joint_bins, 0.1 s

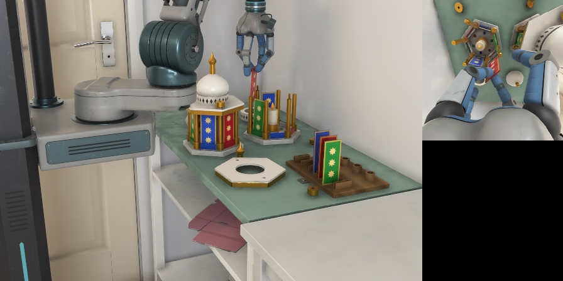R joints 28 -67 28 85 0 68 -98, 543 190 971, -1 0 -100, -73 69 0, 0, tips 0 -11 158, 64 0 158, 0 8 157, -64 0 157. Torso joints 583. Base. Camera -173 -1286 1304, 34 88 -33, 93 -37 -1

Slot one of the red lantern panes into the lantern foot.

129 127 130 131 128 122 128 0 128 128 128 128 128 128 128 128 128 128 128 128 128 128 128 128
